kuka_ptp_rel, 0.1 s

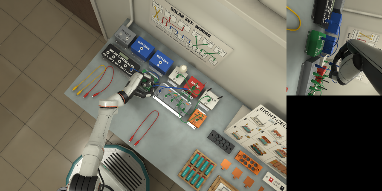R joints -39 19 116 85 -51 -106, 676 227 117, 62 -65 -45, 72 69 -1, 0, tips 25 53 154, 26 77 156, 9 64 89, -14 61 79, -31 59 72. Torso joints 431. Base. Camera 441 90 1404, 12 11 -99, 72 -70 1

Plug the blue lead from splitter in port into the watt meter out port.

PTP_REL {A1 -1.62, A2 3.62, A3 -2.76, A4 3.34, A5 -5.15, A6 1.64}
